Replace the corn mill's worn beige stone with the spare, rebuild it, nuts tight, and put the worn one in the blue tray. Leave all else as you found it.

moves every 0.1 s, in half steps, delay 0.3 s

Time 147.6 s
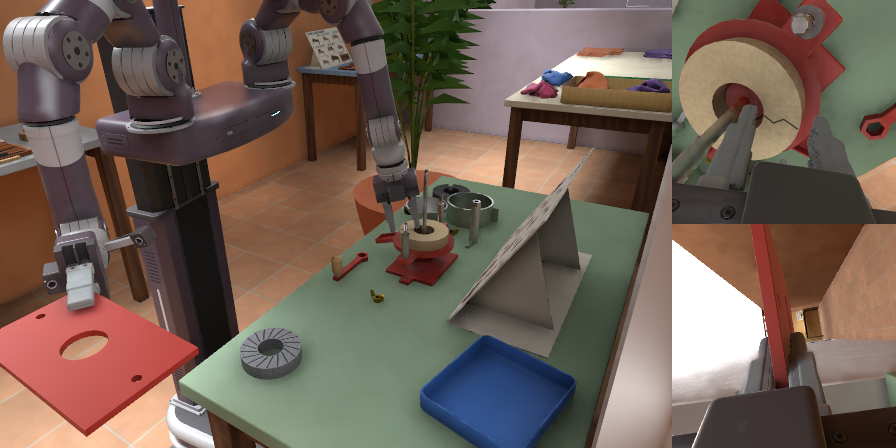C526 R414585373542500409499600500012e392517436 L529631508521598499402521508045e498511526

hold
L499498502498500499497
hold
L499498504500500500497
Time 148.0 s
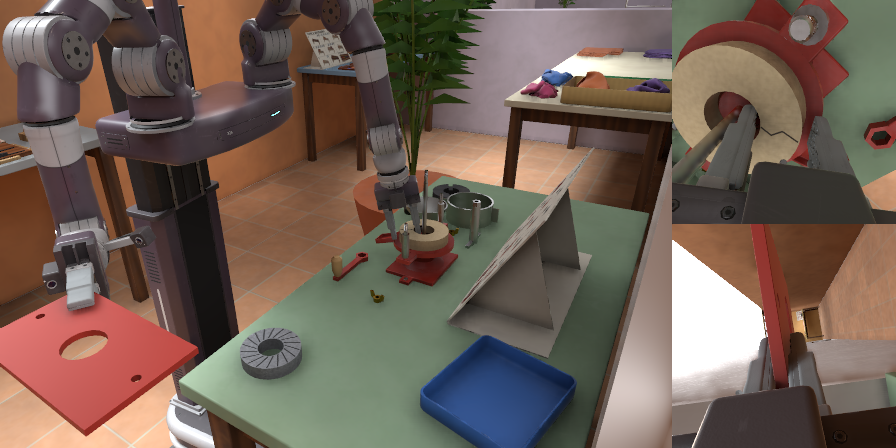C526 R414585373542500409499600499012e392517436 L529634508521598499403521508045e498513526

hold
L497500503500500500497
hold
L497500503500500500497
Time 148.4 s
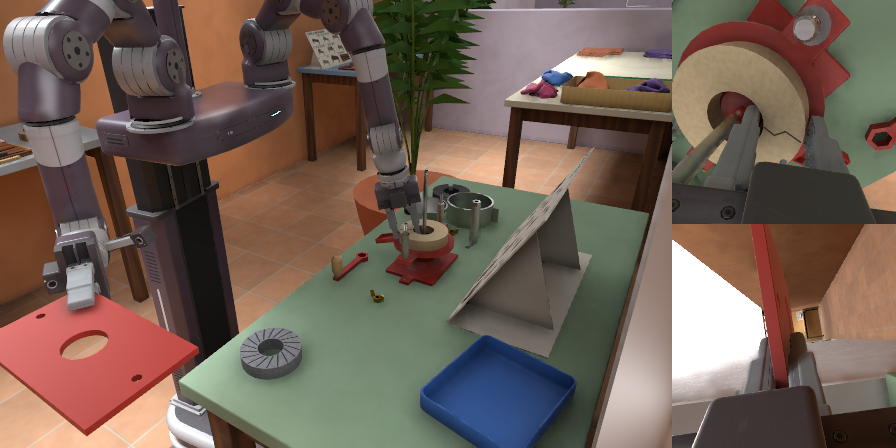C526 R414585373542500409499600499012e392517436 L529633508521598498403521508039e497513527

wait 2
L497488503
L497476503
L490458503
L486444503
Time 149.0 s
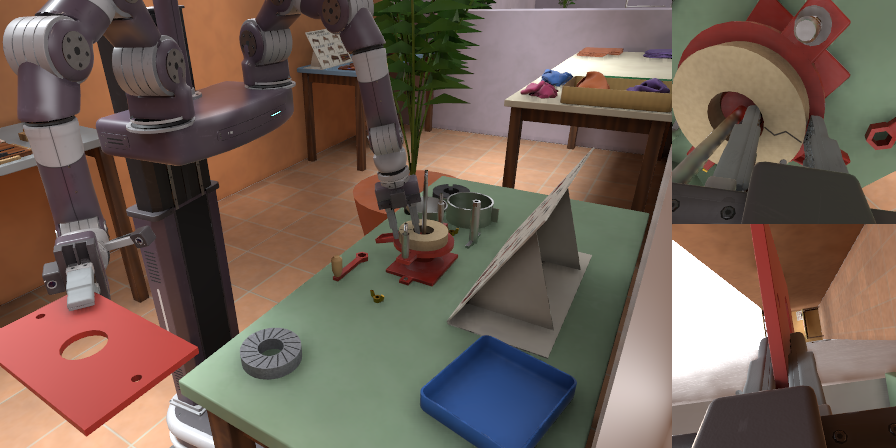C526 R414585373542500409499600500012e392517436 L529633508521598498402521508038e498512526

L492428504
L497410501
L502398501
L502398501
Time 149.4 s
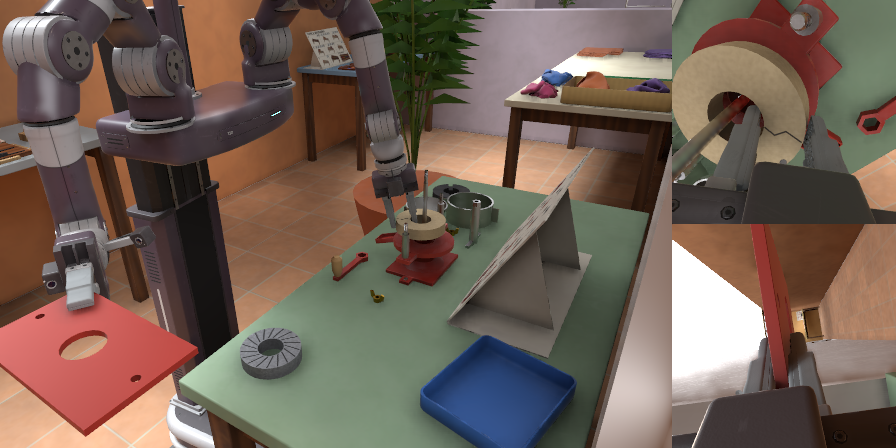C526 R414585373542500409499600499012e391517436 L527623508521598498402521508038e496502527

L502394501
L502398501
L501418503
L500438500498500499497
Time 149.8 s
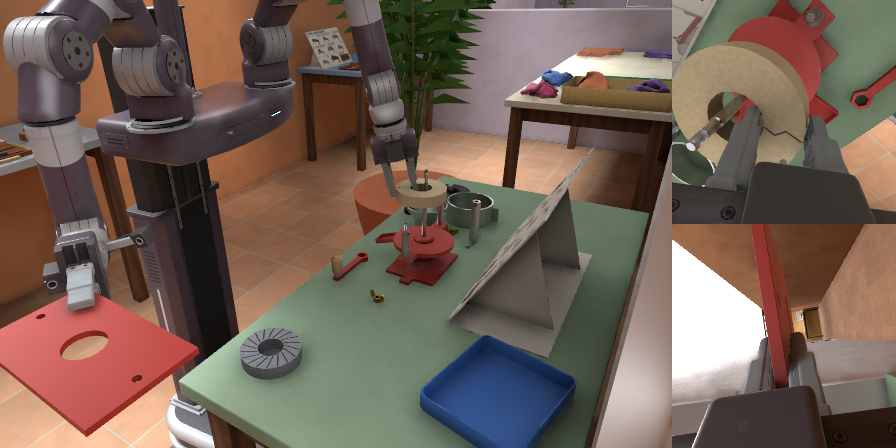C526 R414585373542500409499600499012e392517436 L527602508521598498402521508038e491484531

L499452491
L497460473501498498500
L493474444501496498500
L485488418499494497500
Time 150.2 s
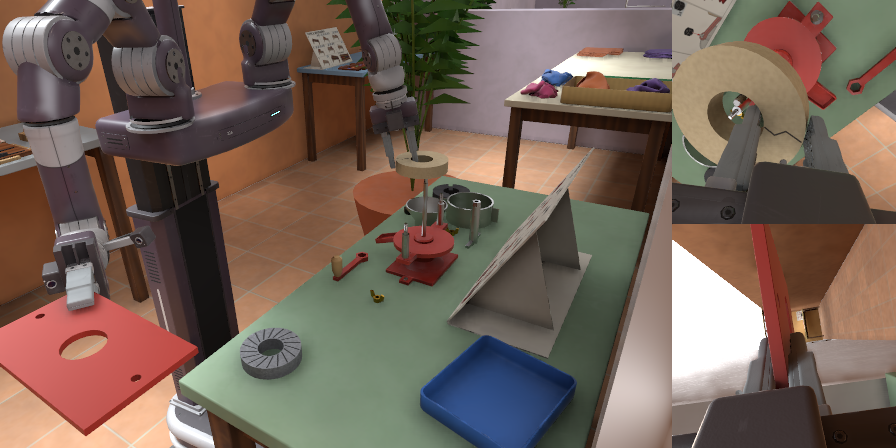C526 R414585373542500409499600499012e392517436 L526588507520598498402520508038e487475536

L482494404
L481496401498496499500
L481496406498494499500
L482496404497494497500
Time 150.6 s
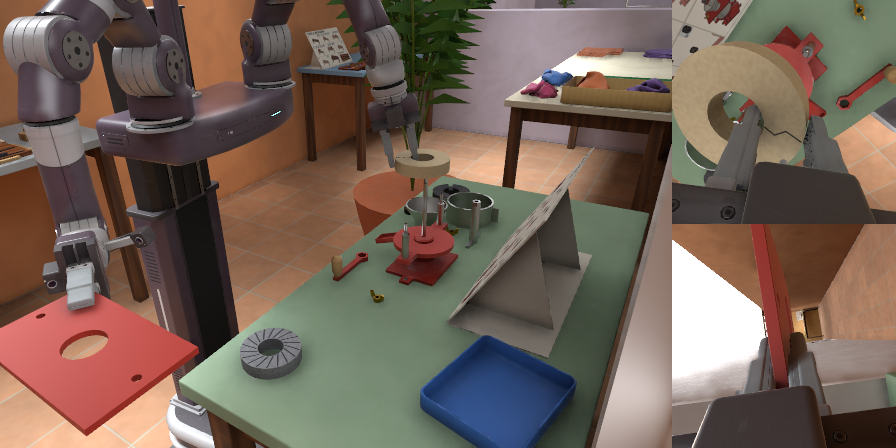C526 R414585373542500409499600500012e392517436 L524586491521598500402521504038e483478528

L482496404497494497500
L482496408497494497500
L485496424
L491496450496498499500
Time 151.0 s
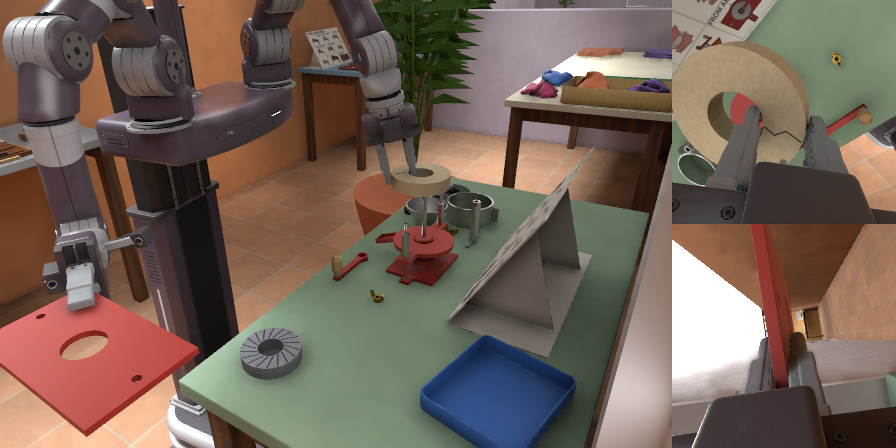C526 R414585373542500409499600500012e392517436 L520586470520598501402520500038e481487517

L496496475
L499494496
hold
hold
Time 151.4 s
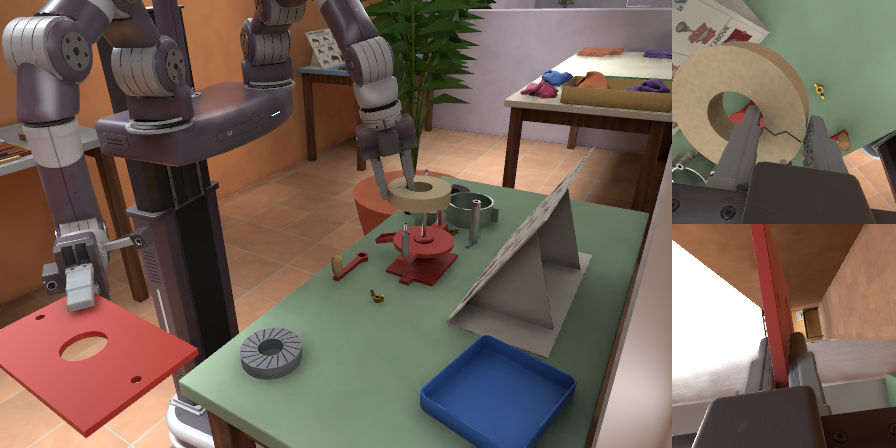C526 R414585373542500409499600500012e392517436 L518586457520598500402520497038e479494510

B501500500
L499494502499500496500 B507500497
B517499491
B529498484
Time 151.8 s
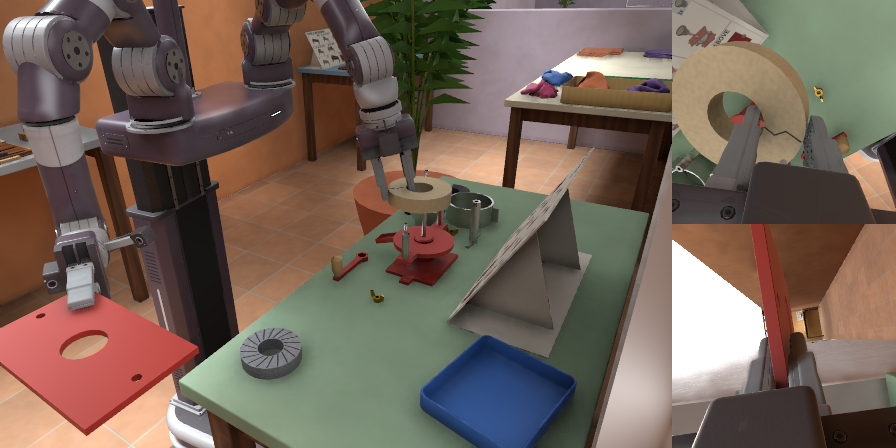C526 R414585373542500409499600499012e392517436 L518586457520598500402520497038e479494510

R507496498496500499500 B540498479
L507500498 B550498475
B557497471
B561496469
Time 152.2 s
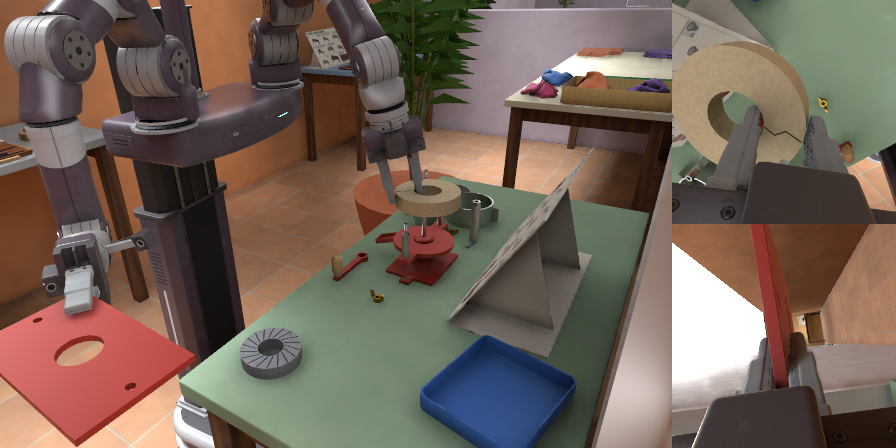C526 R416584368538499408500600499012e397517431 L524586447522598499402522501038e488494502

R499496502 B561497469
B558497470
B554497472
B547497476
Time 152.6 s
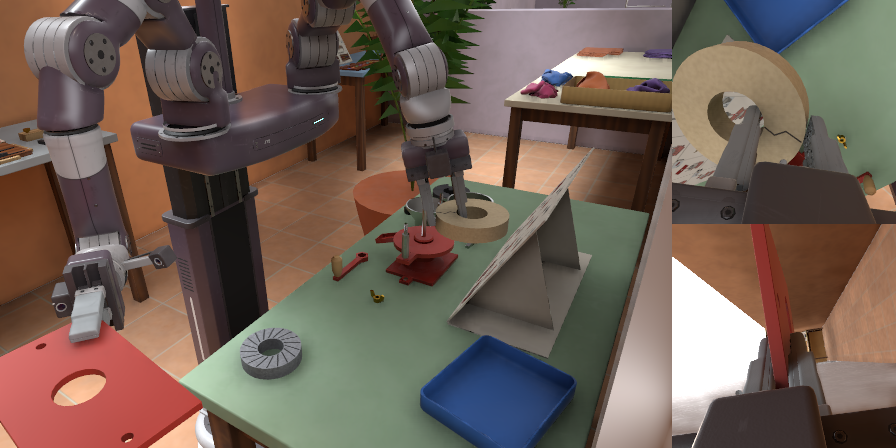C526 R424585354530500405499600499012e409517420 L538587424521598497403521510038e506494482

B537498481
B526499487
B513500493
hold
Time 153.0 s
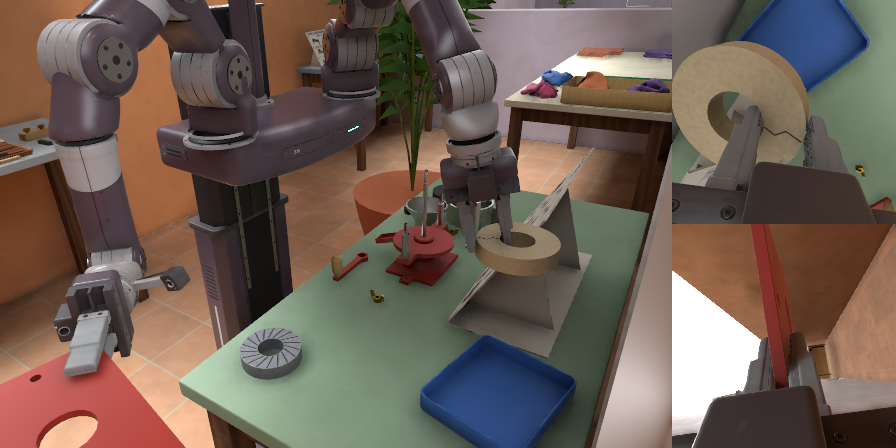C526 R428585343523500403499600500012e418517410 L547587404521598496404521517038e519494465

hold
hold
hold
hold
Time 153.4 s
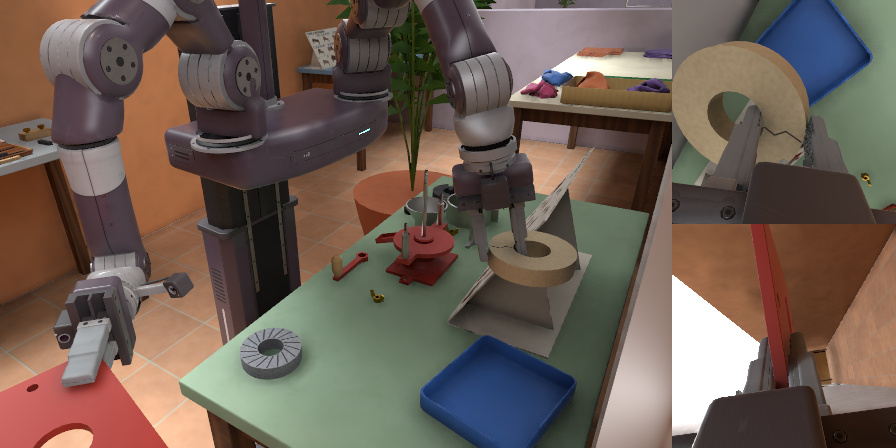C526 R428585343521499402499600499012e419517409 L547586402521598495404522518038e521493462

hold
hold
hold
hold
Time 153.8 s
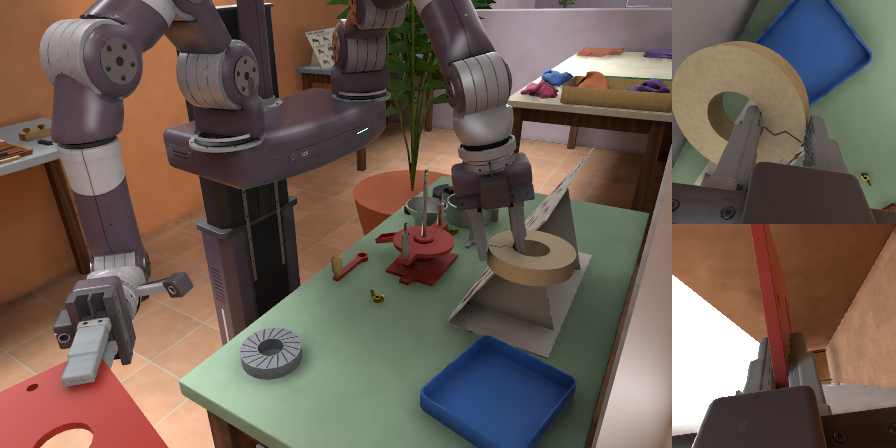C526 R428585342522500402499600500012e419517408 L548587401521598495404521518038e521494462

L499498504
R501496503 L501520504
L502546505
L502576507
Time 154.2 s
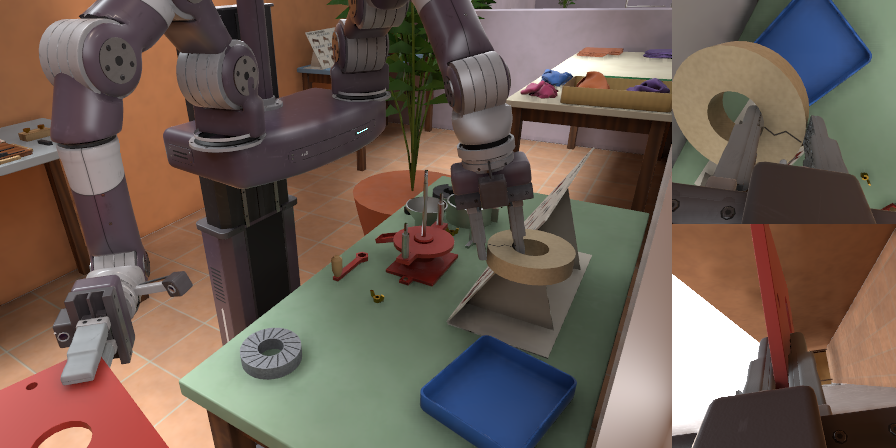C526 R428585342522500402499600499012e419517408 L547586402521598495404522518038e521494462

L502596507
L501608509
L502608507
L501608509499498497497
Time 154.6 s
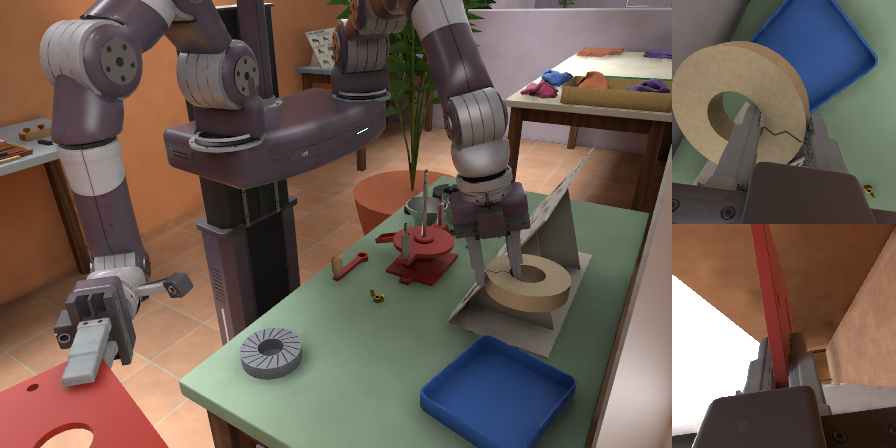C526 R428585342522500402499600499012e419517408 L548603402521598495404521518038e522504458

L501604509
L500584506498498499500
L499562504
L499528502
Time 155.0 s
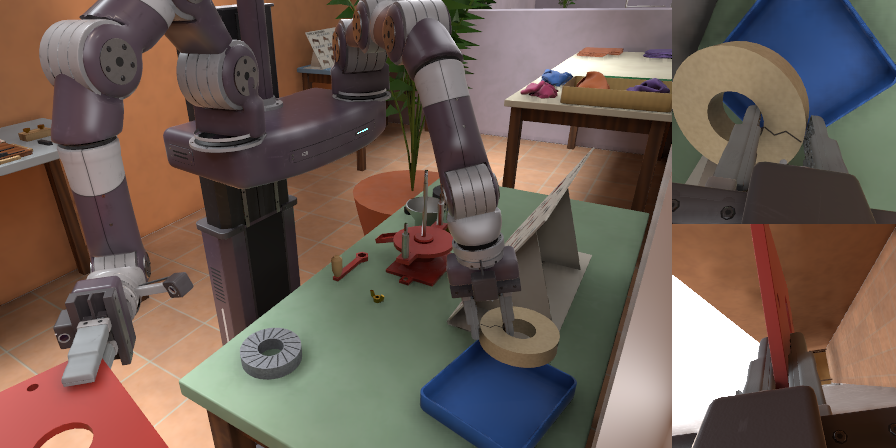C526 R428585342522500402499600499012e419517408 L548627403521598496404522518038e523523454

hold
hold
L501494504
hold
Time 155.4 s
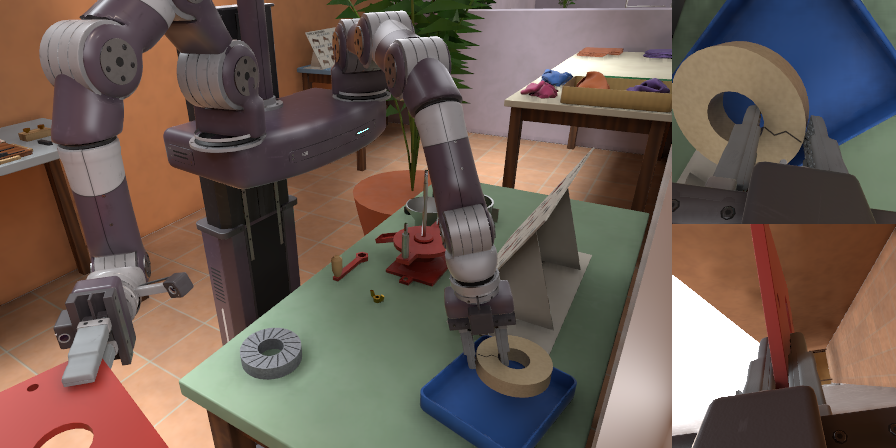C526 R428585342522500402499600499012e419517408 L548636403521598496404521517038e523531454

hold
L502516505
L506538507
L504548506
L501544503
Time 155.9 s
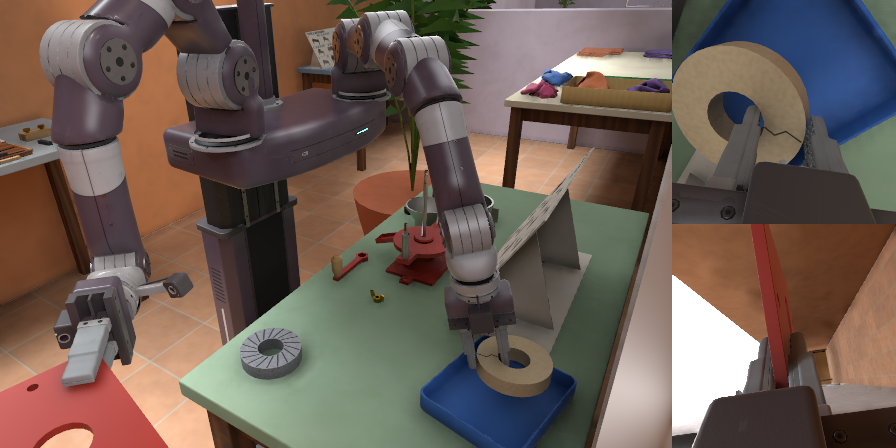C526 R428585342522500402499600499012e419517408 L549639404521598496404521517038e524533454

L499538502
L499528502
L501512504
hold
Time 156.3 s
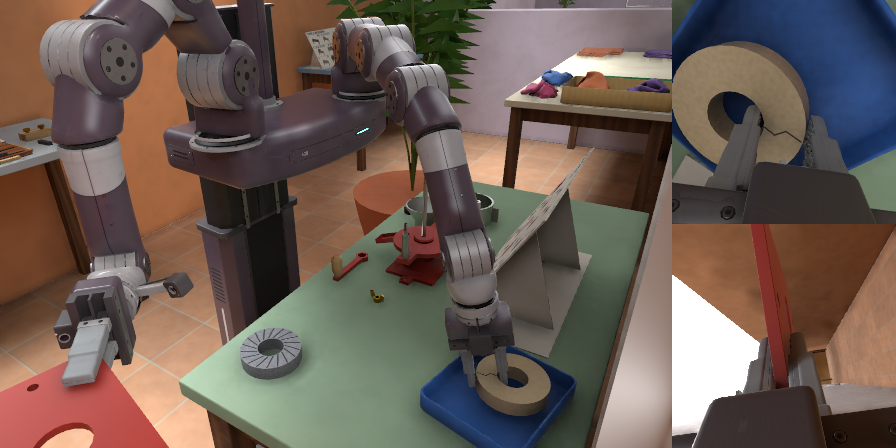C526 R428585342522500402499600499012e419517408 L549649404521598496404521517038e524544455

hold
hold
L501506504500498500510
L501506504500498500507
